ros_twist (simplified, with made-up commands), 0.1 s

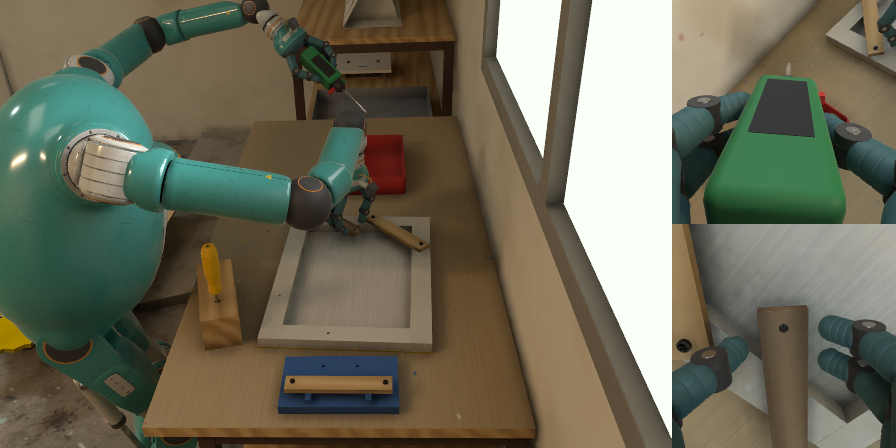R 533 -117 49, -1 2 -100, -96 -30 1, 43, tips 0 -31 145, 12 29 146, -12 29 147. L 605 189 295, 47 -67 -57, -88 -30 -38, 35, tips 0 26 144, 12 -26 146, -12 -26 146. Base. Camera 8 -1352 870, 31 79 -52, 92 -39 -5

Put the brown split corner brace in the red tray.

right_twist: {linear: {x: -0.004, y: 0.000, z: -0.030}, angular: {x: 0.00, y: 0.00, z: 0.00}}
right_gripper: {position: 0.043}
right_thumb: {thumb_x: 0.000, thumb_y: 0.000, thumb_z: 0.000}
right_index: {index_x: 0.000, index_y: 0.000, index_z: 0.000}
right_middle: {middle_x: 0.000, middle_y: 0.000, middle_z: 0.000}
left_twist: {linear: {x: 0.000, y: 0.000, z: 0.000}, angular: {x: 0.00, y: 0.00, z: 0.00}}
left_gripper: {position: 0.020}
left_thumb: {thumb_x: 0.000, thumb_y: 0.000, thumb_z: 0.000}
left_index: {index_x: 0.000, index_y: 0.000, index_z: 0.000}
left_middle: {middle_x: 0.000, middle_y: 0.000, middle_z: 0.000}
cmd_vel: {linear: {x: 0.000, y: 0.000}, angular: {z: 0.00}}
